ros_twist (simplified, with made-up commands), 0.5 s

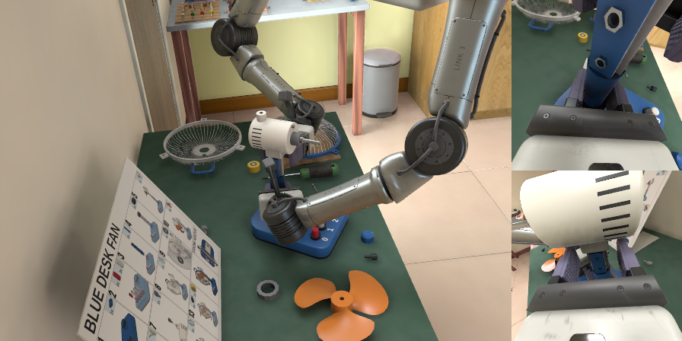R 309 -33 189, 89 46 0, 46 -89 0, 60. L 321 -29 93, -52 -82 -26, -84 54 0, 34. Base. Camera 898 770 812, -45 -70 -55, -80 59 -9

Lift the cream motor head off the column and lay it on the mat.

right_twist: {linear: {x: 0.026, y: 0.013, z: 0.000}, angular: {x: 0.00, y: 0.00, z: 0.00}}
right_gripper: {position: 0.029}
left_twist: {linear: {x: 0.000, y: 0.000, z: 0.000}, angular: {x: 0.00, y: 0.00, z: 0.00}}
left_gripper: {position: 0.000}
cmd_vel: {linear: {x: 0.000, y: 0.000}, angular: {z: 0.000}}
